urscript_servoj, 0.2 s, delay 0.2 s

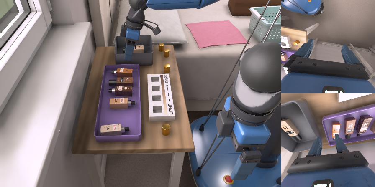R joints -12 10 84 -3 -80 13, 539 -132 96, 23 -1 -97, 2 100 0, 45. L joints 42 -8 122 0 -113 -41, 299 409 190, 0 0 -100, 0 100 0, 94. Torso joints 740. Base. Camera 486 694 626, 1 -74 -67, -100 1 -2
servoj([-0.2060, 0.1662, 1.4611, -0.0562, -1.3994, 0.2329]) # right
rq_move(133) # right
servoj([0.7257, -0.1413, 2.1238, 0.0014, -1.9799, -0.7240]) # left
rq_move(0) # left
set_torso([0.740])
set_base([0.000, 0.000, 0.0000])

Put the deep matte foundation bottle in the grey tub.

servoj([-0.3496, 0.3207, 1.1980, -0.0750, -1.3229, 0.3830]) # right
servoj([0.7262, -0.1423, 2.1253, 0.0021, -1.9804, -0.7241]) # left
set_base([0.000, 0.000, 0.0003])
